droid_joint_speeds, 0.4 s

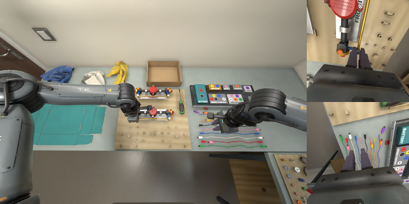R joints 112 68 -125 131 -74 -3 -120, 343 -328 172, 0 0 -100, 100 -1 0, 21. L joints 93 24 -117 108 -64 -4 -98, 410 104 93, -1 -1 -100, -100 1 1, 12. Torso joints 674. Base. Head 0 66. Camera 219 0 764, 41 0 -91, 0 -100 0

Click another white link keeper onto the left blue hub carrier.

[0.00, 0.00, 0.00, 0.00, 0.00, 0.00, 0.00, 0.49, 0.00, 0.00, 0.00, 0.00, 0.00, 0.00, 0.00, 0.72, 0.000, 0.000, 0.000, 0.000, 0.00, 0.00]
